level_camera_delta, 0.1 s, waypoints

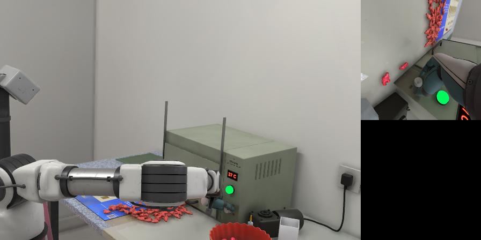R 196 619 1404, 75 52 40, -60 31 73, 25, tips 16 19 124, 15 74 125, 7 43 73, -10 40 65. Camera 693, 1 21 98, 100 -6 0

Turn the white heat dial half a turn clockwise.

R478488481499500500503t500497500i500502500m500500502r500500501
